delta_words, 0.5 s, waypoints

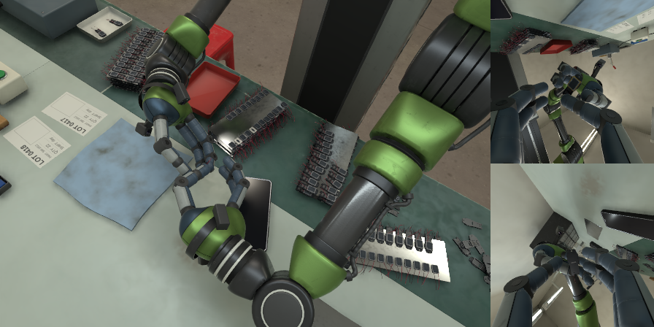R -42 471 294, 46 29 -84, 55 65 53, 29, tips 0 -23 146, 12 23 147, -12 23 146. L -32 455 283, -23 16 96, -94 -29 -18, 20, tips 0 -7 136, 12 -44 147, -12 -44 147. Camera 621, 7 84 54, 100 -9 0

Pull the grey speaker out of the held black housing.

R near 1 tipaway 0 open 3t500497500i500500500m500500499 L down 1 away 1 tipaway 0 open 2t500502501i500500500m500500500
